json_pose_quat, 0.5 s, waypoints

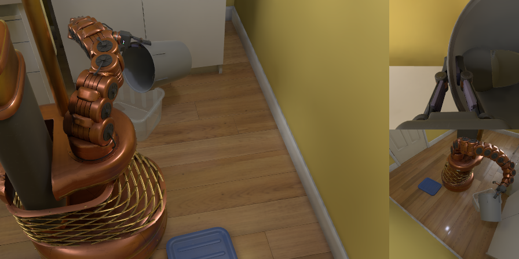R 303 606 459, 95 -13 -28, -31 -22 -93, 5. Camera 222 -1070 1674, 12 67 -73, 98 -18 -1
{"arm": {"position": [0.303, 0.606, 0.459], "rotation": [0.331, -0.603, 0.528, -0.498], "gripper": 0.005}}

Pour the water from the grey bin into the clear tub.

{"arm": {"position": [0.287, 0.599, 0.456], "rotation": [0.380, -0.575, 0.522, -0.503], "gripper": 0.000}}
